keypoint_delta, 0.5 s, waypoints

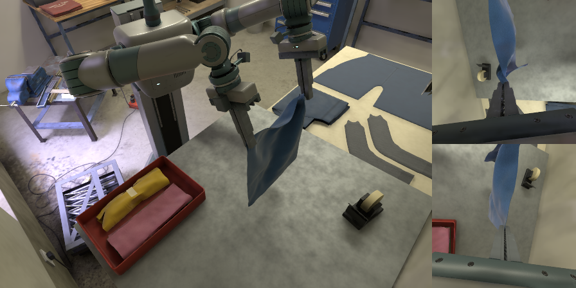R 61 525 490, 31 92 -22, 65 -38 -66, 2. L 250 526 678, 22 92 -31, -65 38 66, 3. Base. Camera 887, -4 73 68, 100 5 0

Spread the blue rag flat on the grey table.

R500500500503498498497501503 L500499499503499499497503505 B500500500
